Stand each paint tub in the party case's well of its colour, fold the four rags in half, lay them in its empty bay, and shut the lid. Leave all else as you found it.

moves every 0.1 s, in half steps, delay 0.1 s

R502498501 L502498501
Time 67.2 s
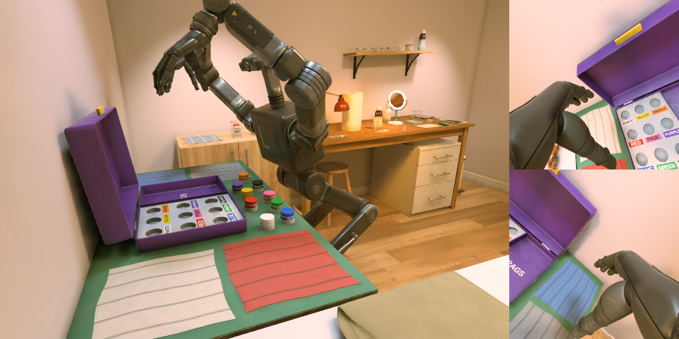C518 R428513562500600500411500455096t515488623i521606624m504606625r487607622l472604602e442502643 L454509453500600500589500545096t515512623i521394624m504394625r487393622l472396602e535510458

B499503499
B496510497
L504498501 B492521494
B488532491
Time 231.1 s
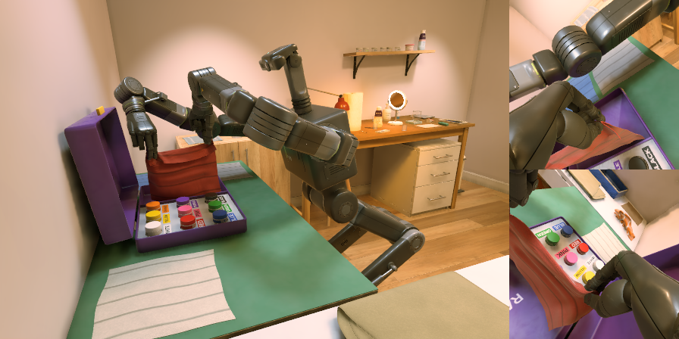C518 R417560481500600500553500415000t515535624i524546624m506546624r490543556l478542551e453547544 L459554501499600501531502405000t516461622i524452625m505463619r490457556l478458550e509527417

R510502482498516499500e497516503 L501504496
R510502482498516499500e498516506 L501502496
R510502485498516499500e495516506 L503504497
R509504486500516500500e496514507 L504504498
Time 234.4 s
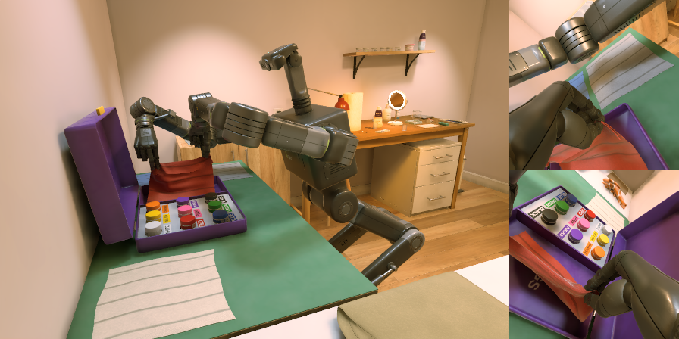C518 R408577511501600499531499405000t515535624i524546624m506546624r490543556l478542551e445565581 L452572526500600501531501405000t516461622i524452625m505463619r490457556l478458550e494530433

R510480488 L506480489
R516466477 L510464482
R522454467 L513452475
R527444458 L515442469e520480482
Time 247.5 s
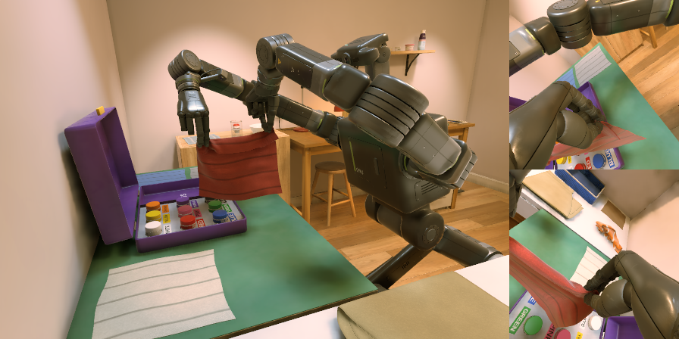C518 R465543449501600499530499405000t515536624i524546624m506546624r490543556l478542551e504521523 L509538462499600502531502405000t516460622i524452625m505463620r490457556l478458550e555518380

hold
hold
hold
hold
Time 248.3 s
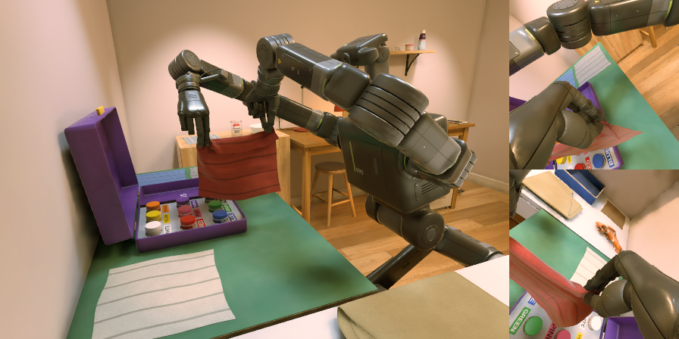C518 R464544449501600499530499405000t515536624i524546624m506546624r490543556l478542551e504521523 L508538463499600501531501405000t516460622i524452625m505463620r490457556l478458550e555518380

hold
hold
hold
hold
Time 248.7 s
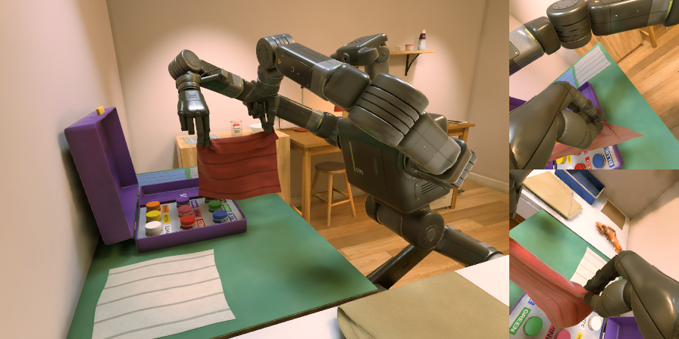C518 R464543449501600499530499405000t515536624i524546624m506546624r490543556l478542551e504521523 L508538463499600501531501405000t516460622i524452625m505463620r490457556l478458550e555518380

hold
hold
hold
hold
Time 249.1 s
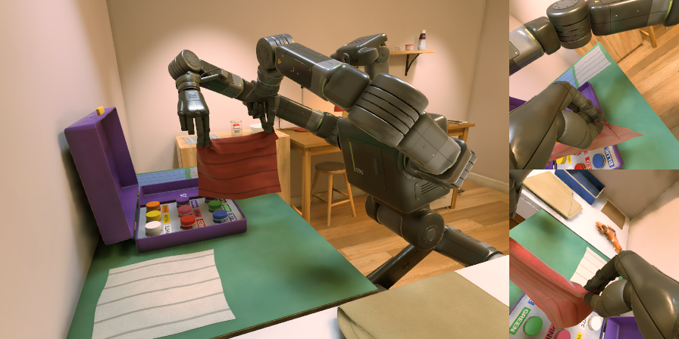C518 R464543449501600499530499405000t515536624i524546624m506546624r490543556l478542551e504521523 L508538463499600501531501405000t516460622i524452625m505463620r490457556l478458550e555518380

hold
hold
hold
hold
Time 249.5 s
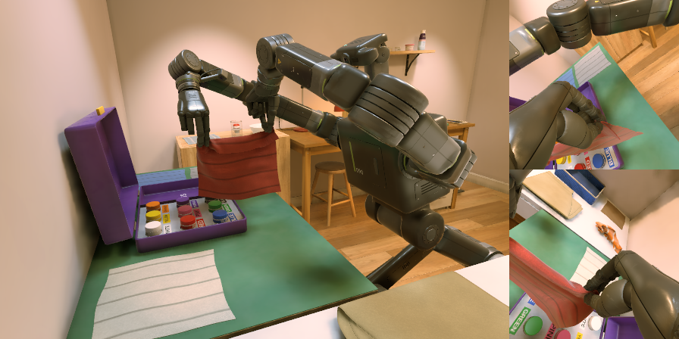C518 R464543449501600499530499405000t515536624i524546624m506546624r490543556l478542551e504521523 L508538463499600501531501405000t516460622i524452625m505463620r490457556l478458550e555518380

hold
hold
hold
hold
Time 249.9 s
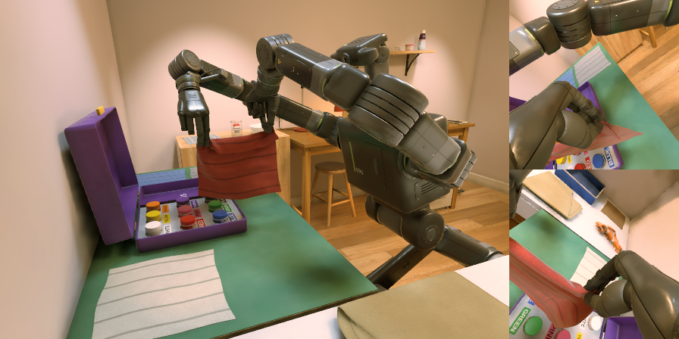C518 R464543449501600499530499405000t515536624i524546624m506546624r490543556l478542551e504521523 L508538463499600501531501405000t516460622i524452625m505463620r490457556l478458550e555518380

hold
R511502496 L511502496
R520506488 L520506488
R533510478 L532512480
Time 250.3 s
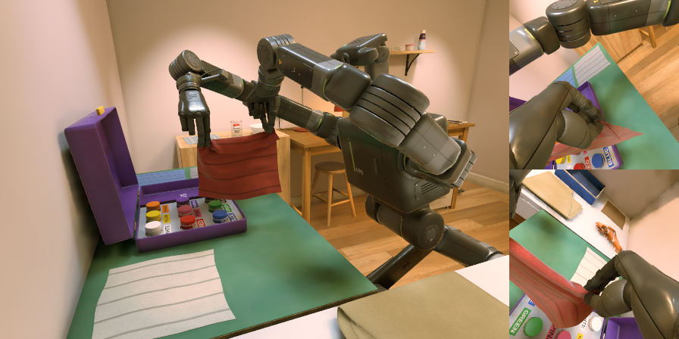C518 R466544448501600499530499405000t515536624i524546624m506546624r490543556l478542551e504521524 L510539462499600501531501405000t516460622i524452625m505463620r490457556l478458550e556518378

R544514469 L543518473
R553522461 L552528465
R557528456499498502500e499502504 L556534460
R550538458e498504499 L547542461e539524449
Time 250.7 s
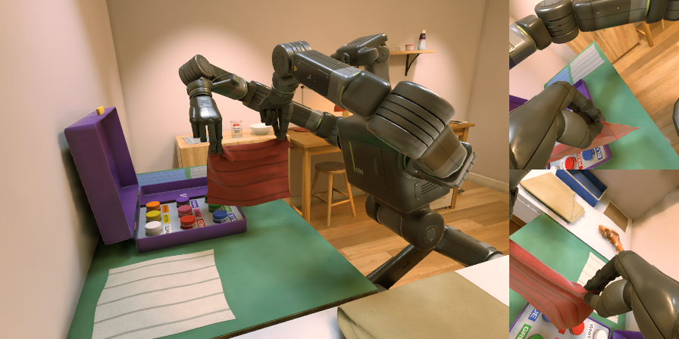C518 R475549440500600499531499405000t515536624i524546624m506546624r490543556l478542551e504522526 L519545455499600501531502405000t516460622i524452625m505463620r490457556l478458550e563522369

R537544461 L535548464
R524552465 L522552467
R515554466 L515554466
R514554465 L515552463
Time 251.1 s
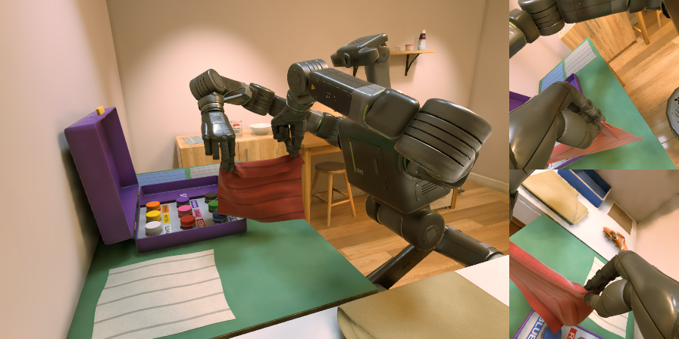C518 R481560432500600499531499405000t515536624i524546624m506546624r490543556l478542551e502525524 L525556448499600502531502405000t516460622i524452625m505463620r490457556l478458550e569529360

R515548463e496518476 L516550461
R516544461 L517546457
R517542457 L518542453
R516542456 L518542450
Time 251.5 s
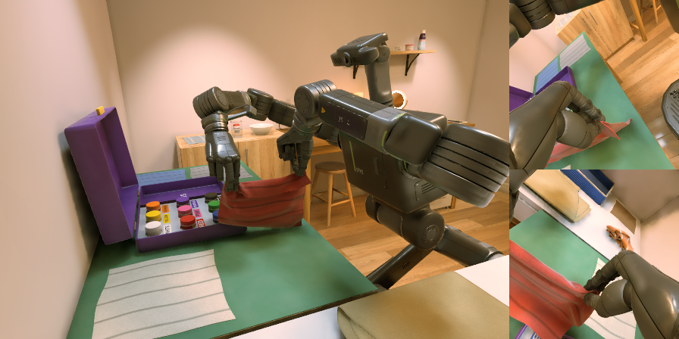C518 R484570424500600499531499405000t515536624i524546624m506546624r490543556l478542551e502528518 L528566439499600502531502405000t516460622i524452625m505463620r490457556l478458550e577536353

R516540456 L517540451e547528471
R516540459 L517540451
R516540459 L518540453
R515538460e504518457 L518542453
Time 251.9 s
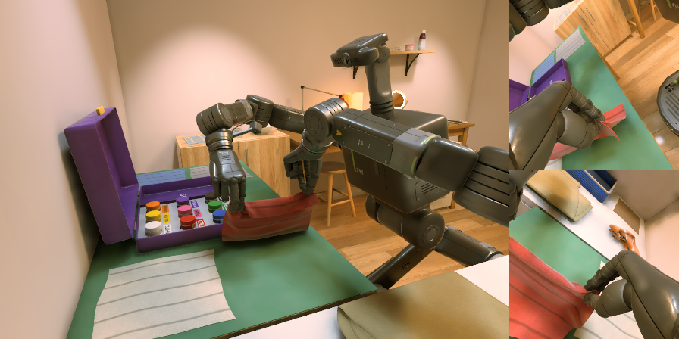C518 R487578414500600499531499405000t515536624i524546624m506546624r490543556l478542551e502533510 L531575428499600502531502405000t516460622i524452625m505463620r490457556l478458550e587543347

R515538460e507516459 L517542451
R515536460 L517542451
R516538461 L517542454
R515538463 L516542456
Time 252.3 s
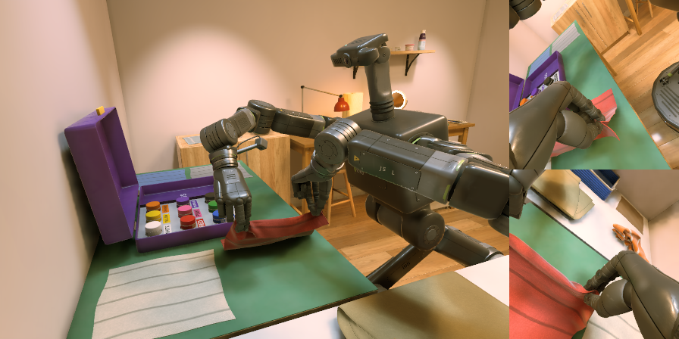C518 R490587406500600499531499405000t515536624i524547624m506546624r490543556l478542551e503537502 L535584417499600502531502405000t516460622i524452625m505463620r490457556l478458550e597549344

R514536465 L516542459
R512534466e509538464 L515540463
R513532469e507544467 L514538465
R512532473e507546467 L511538465
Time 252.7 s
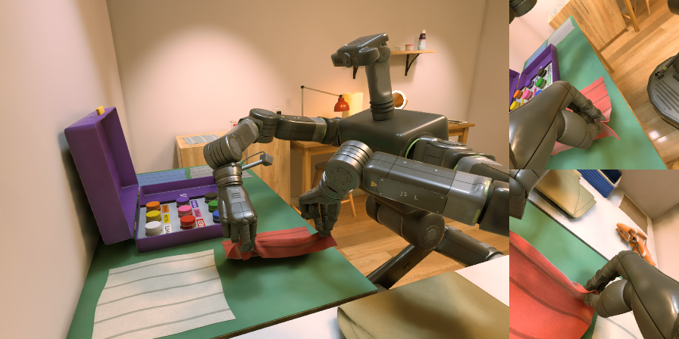C518 R492595398500600499531499405000t515536624i524547624m506546624r490543556l478542551e505544495 L538593409499600502531502405000t516460622i524452625m505463620r490457556l478458550e606554342

R510530475e510542469 L511538468
R510524475e513538469 L511532470
R509522476 L510526475
R509520479 L509522476
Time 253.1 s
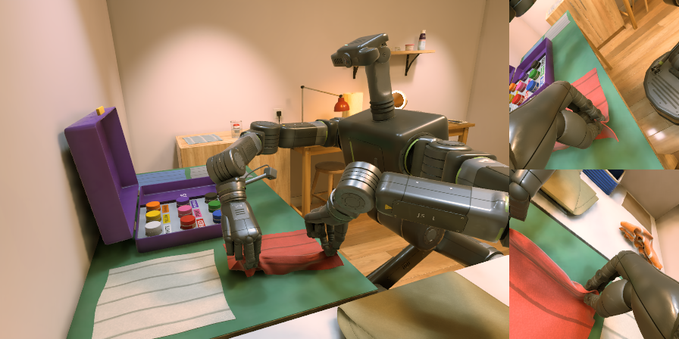C518 R494601392501600499531499405000t515536624i524547624m506546624r490543556l478542551e507552489 L540600402499600502531502405000t516460622i524452625m505463620r490457556l478458550e612556342

R508518481 L508520478
R508516484 L508518481
R507512485 L507514485
R506506492 L506506492
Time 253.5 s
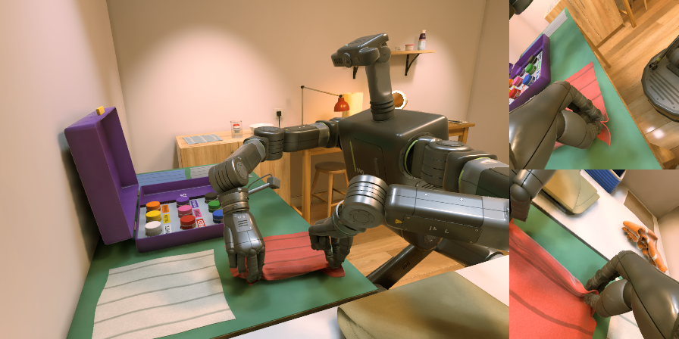C518 R495605388500600499531499405000t515536624i524547624m506546624r490543556l478542551e510554484 L541605398499600502531502405000t516460622i524452625m505463620r490457556l478458550e616557342

hold
hold
L500498503
R500498503
hold
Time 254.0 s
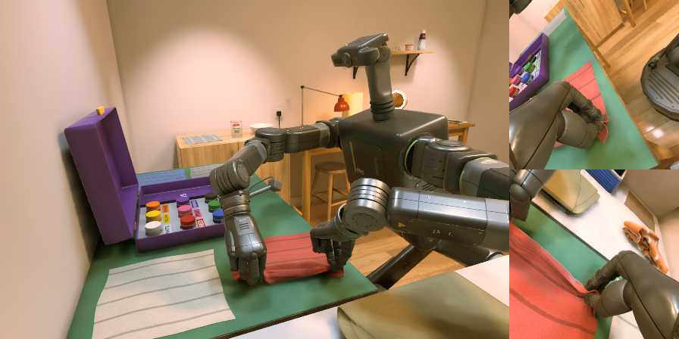C518 R495605388500600499531499405000t515536624i524546624m506546624r490543556l478542551e510555484 L541605397499600501531502405000t516460622i524452625m505463620r490457556l478458550e616557342

hold
L500498503
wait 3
Rt504533485i495487494m498488492r500500501 Lt503477489i495515493m500502498l500500501
Rt502513494i500504500m500505498r500499502l501498503 L500496503t501494497i499498499m502485504r500500503
Rt500490500i502522502m500523502r500499505l501498506 Lt500516502i501479502m502464508r500504506l501502505
Rt500480501i500529501m500527502r500498505l501498507 Lt500524503i502474500m502463506r500502505l501502508
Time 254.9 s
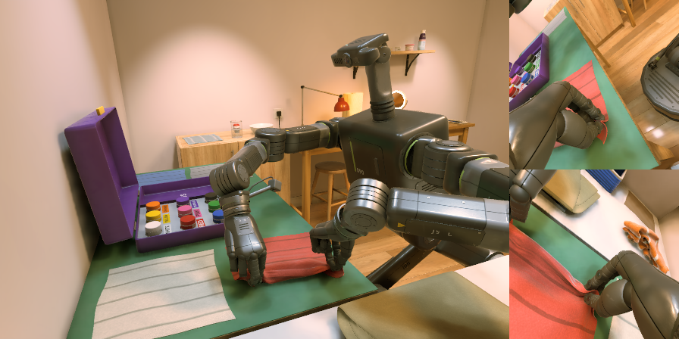C518 R495605388500600499531499405000t516538623i524552626m506552624r490542558l479540553e510555484 L541605397499600501531502405000t517459621i524446626m506453621r490458559l478459552e616557342

Rt499475501i501528498m500524501l500499505 Lt498530503i500475499l501502507
Rt499485500i499516498m500514499r500500502l500499504 Lt499515501i499486498m499488499r500500502
Rt500496499i499505499m500506499r500500502l500500502 Lt500504500i499495500r500500502
Rr500500502 Lr500500502l500500501
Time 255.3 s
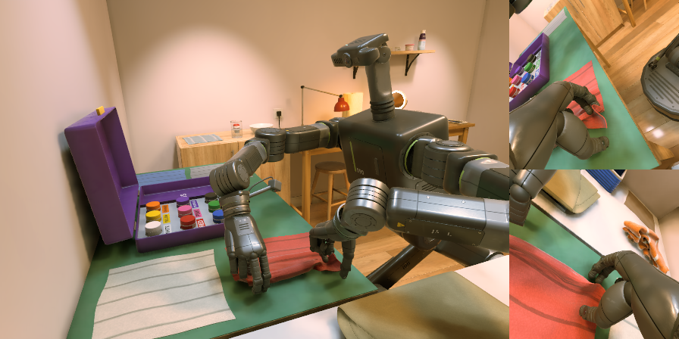C518 R495605388500600499531499405047t515516624i524578625m506577625r490541563l478539559e510555484 L541605397499600501531502405047t515485624i524422625m506424625r490460563l479461559e616557342

Rt500501500r500500502 Lm500499500r500500502
Rr500500502 Li500501500r500500502
Lr500500502
R500496503r500499501
Rr500499501
R503496503 L503496503
R503496503
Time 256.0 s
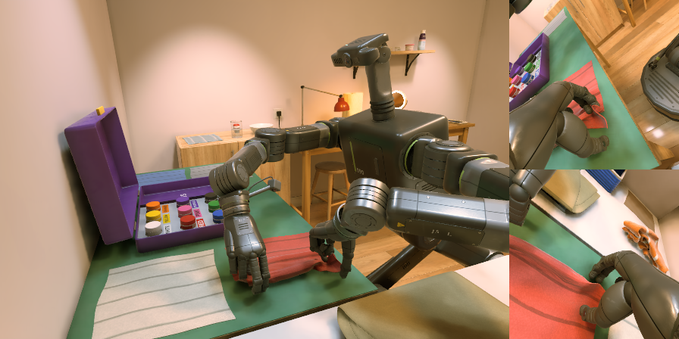C518 R495605387500600499531499405046t515516624i524577625m506577625r490540566l478540560e510555484 L541605397499600501531502405046t515484624i524423626m506423625r490459566l478461560e616557342

L500496503
R500496503 L500496503
hold
R503496503
R503496503
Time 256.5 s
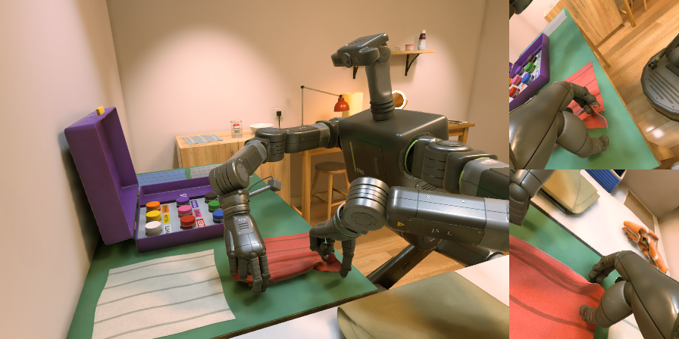C518 R495605387500600499531499405046t515516624i524577625m506577625r490540566l478540560e510554484 L541604397499600501531502405046t515484624i524423626m506423625r490459566l478461560e616557342

L502496501
R500496503
hold
L500496503
R502496504
hold
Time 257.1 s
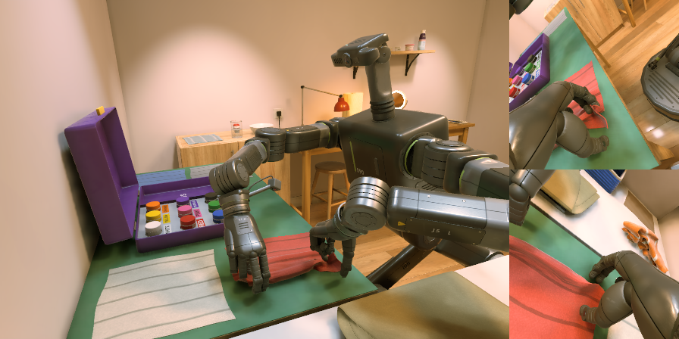C518 R495604387500600499531499405046t515516624i524577625m506577625r490540566l478540560e510554484 L541604397499600501531502405046t515484624i524423626m506423625r490459566l478461560e616557342

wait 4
R503496503
R502496504
hold
hold
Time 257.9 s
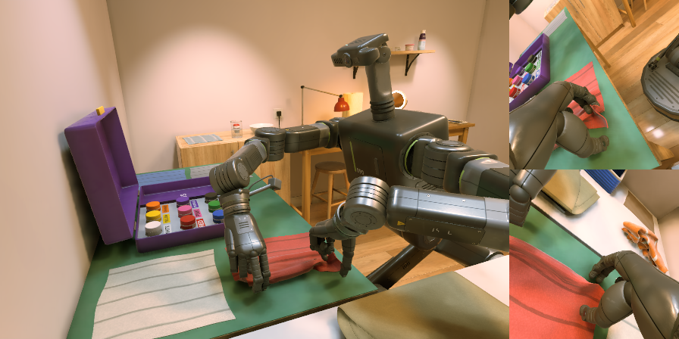C518 R495604388500600499531499405046t515516624i524577625m506577625r490540566l478540560e510554484 L541604397499600501531502405046t515484624i524423626m506423625r490459566l478461560e616557342

hold
R502488504 L502490504
R502478507 L501482506
R498470512 L497474513
R495468519 L495472522
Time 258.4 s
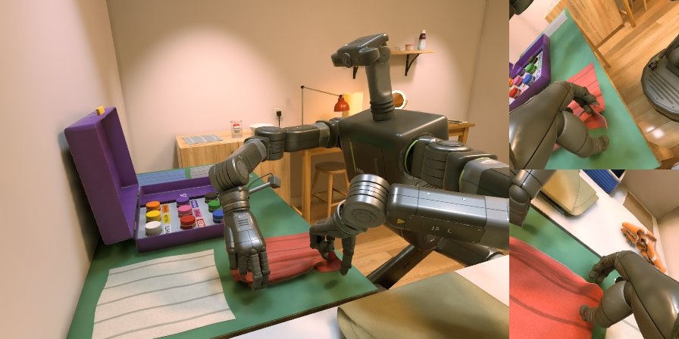C518 R495602388500600499531499405046t515516624i524577625m506577625r490540566l478540560e509552485 L541602398499600501531502405046t515484624i524423626m506423625r490459566l478461560e615557342

R490478531 L489480535
R486492543 L484490544
R481500549e479494542 L479496550e454492499
R481500549 L481498552e453490503
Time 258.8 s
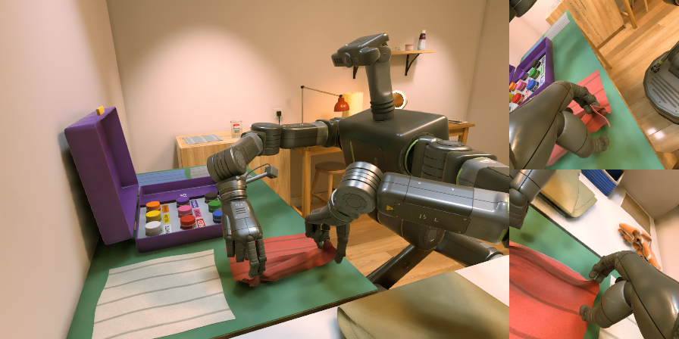C518 R493598395500600499531499405046t515516624i524577625m506577625r490540566l478540560e505551493 L538599405500600501531501405046t515484624i524423626m506423625r490459566l478461560e608556342

R482500544 L483500549
R487504538 L486502543
R491510526 L489506530
R497516516 L494516516
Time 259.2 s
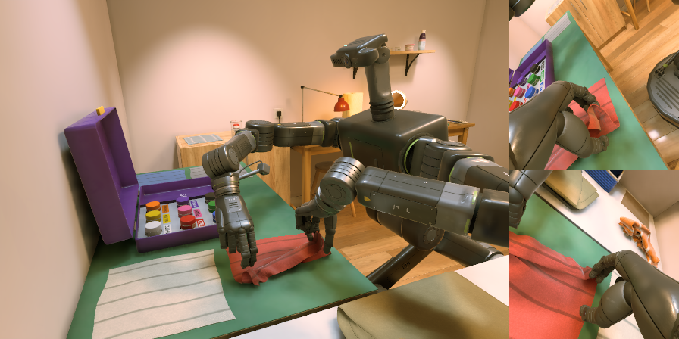C518 R489599403500600499531499405046t515516624i524577625m506577625r490540566l478540560e501551500 L534600414500600501531501405046t515484624i524423626m506423625r490459566l478461560e600555343

R499520507 L499520507500500500500
R500516503 L502518504
R500510503
L502502501
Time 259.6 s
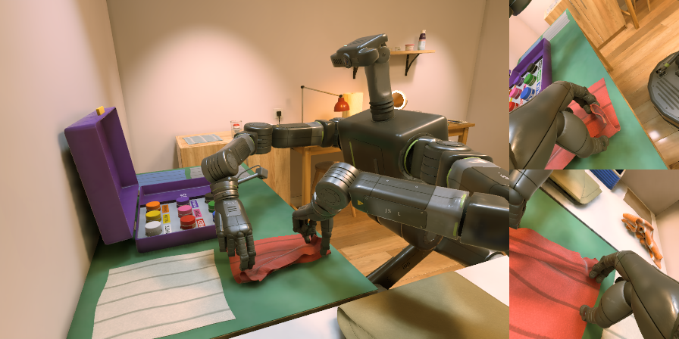C518 R488603404500600499531499405046t515516624i524577625m506577625r490540566l478540560e501553501 L534604415500600501531501405046t515484624i524423626m506423625r490459566l478461560e599556343

hold
hold
hold
R503490503 L504494495
R503484503 L509488486
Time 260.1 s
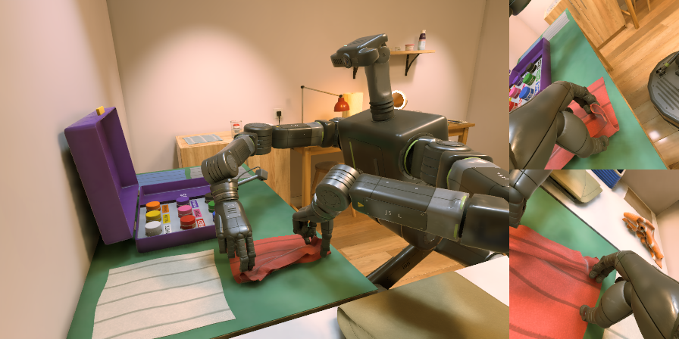C518 R488603404500600499531499405046t515516624i524577625m506577625r490540566l478540560e501553501 L534604415500600501531501405046t515484624i524423626m506423625r490459566l478461560e600556343

R502474501 L512480473
R500470503 L516476464
R500472503e504482495 L517482460
R502478504 L517490460
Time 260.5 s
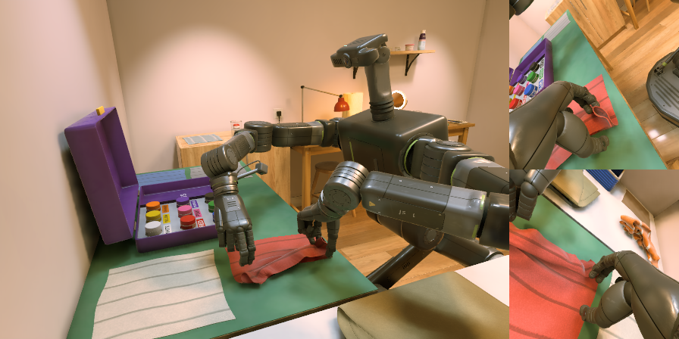C518 R488598404500600499531499405046t515516624i524577625m506577625r490540566l478540560e501550501 L537600408499600501531501405046t515484624i524423626m506423625r490459566l478461560e607556342

L517496460498500499500
L517500460
R500498503 L516502461
L516502461
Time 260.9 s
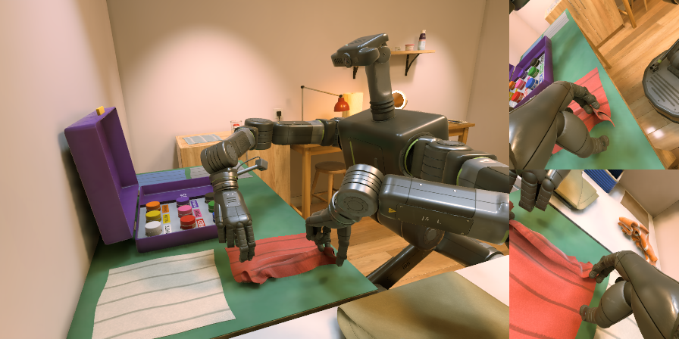C518 R488597404500600499531499405046t515516624i524577625m506577625r490540566l478540560e501549501 L540600399500600501531501405046t515484624i524423626m506423625r490459566l478461560e614556342

R502496501 L514502467
L512502476
L506500489
hold
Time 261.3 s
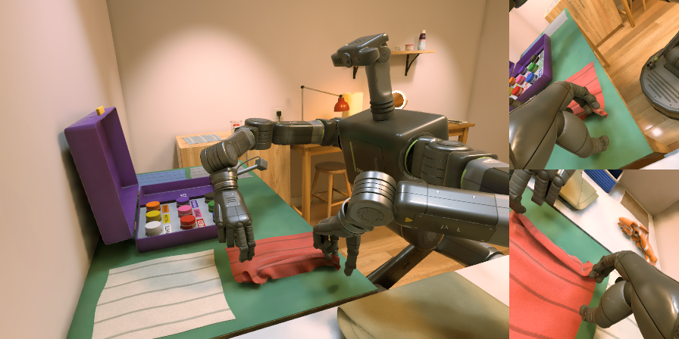C518 R488597404500600499531499405046t515516624i524577625m506577625r490540566l478540560e501549501 L542601393500600501531501405046t515484624i524423626m506423625r490459566l478461560e619557342

hold
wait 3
Lt500503501i499496501m500504498
Lt500511501i497486501m499520487
Lt500521500i495481500m499528472
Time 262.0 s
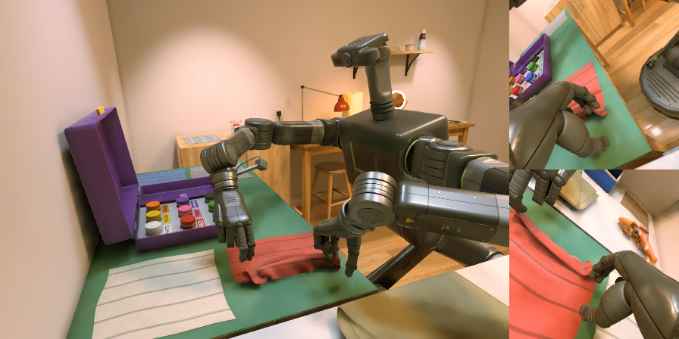C518 R488597404500600499531499405046t515516624i524577625m506577625r490540566l478540560e501549501 L542601393500600501531501405049t515487625i523418627m506429622r490459566l478461560e619557342

Lt500524498i494477498m500528458
Lt500518497i494484497m501514464
Lm501505478
Lt500504499
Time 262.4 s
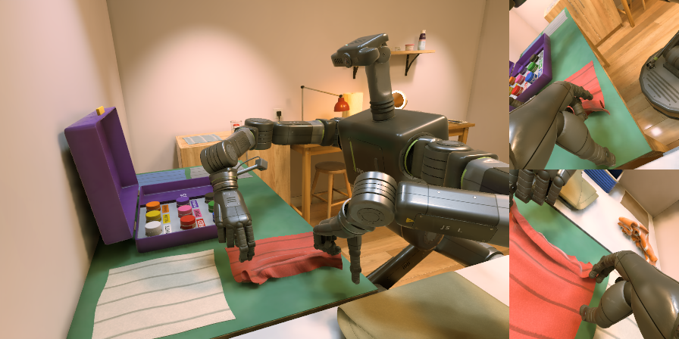C518 R488597404500600499531499405046t515516624i524577625m506577625r490540566l478540560e501549501 L542601393500600501531501405069t515510623i516395624m506456580r490459566l478461560e619557342

Lm500500497
Lm500500498
hold
Rt500497501i499504501m500496499
Rt500488502i497513502m499480488
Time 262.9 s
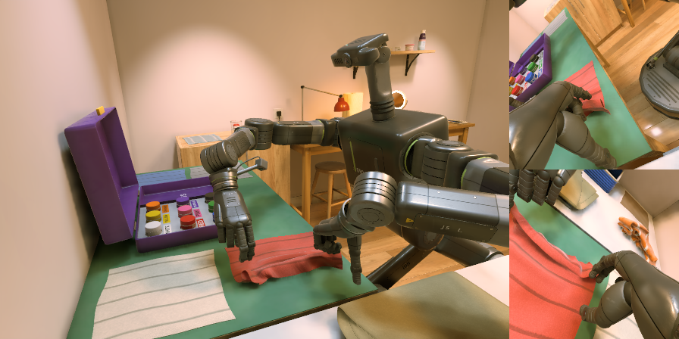C518 R488597404500600499531499405046t515516624i524578625m506577625r490540566l478540560e501549501 L542601393500600501531501405072t515513623i515394624m506456574r490459566l478461560e619557342

Rt500479501i495522501m499468468
Rt500476498i494522498m500473458
Rt500482497i494515497m501485466
Rm501497483
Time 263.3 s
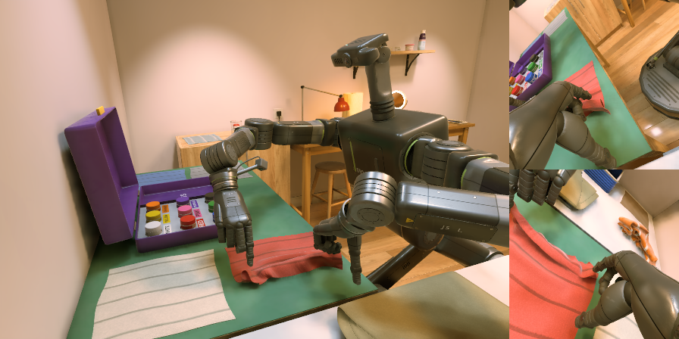C518 R488597404500600499531499405064t515494625i518601626m506545588r490540566l478540560e501549501 L542601393500600501531501405072t515513623i515394624m506456574r490459566l478461560e619557342

Rt500496499m500498493
Rm500500495
Rt500503501i500492502 L502496501t500497501i500502501
Rt500508502i500487502 L502488504t500492502i500508502
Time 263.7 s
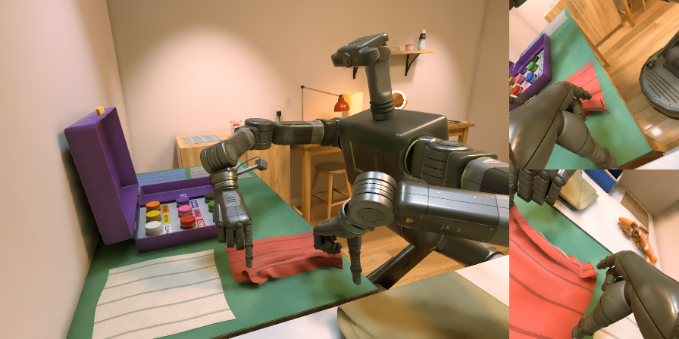C518 R488597404500600499531499405072t515487623i515605624m506543576r490540566l478540560e501549501 L542601393500600501531501405072t515513623i515394624m506456574r490459566l478461560e619557342

R500496503t500511501i500484501 L499476507t500489501i500511501
Rt500511501i500488500 L498466512t500489501i500512501
R500496503t500511500i500490500 L496462515t500489500i500512500
R500496503t500511500i500488500 L494466523t500489500i500512500
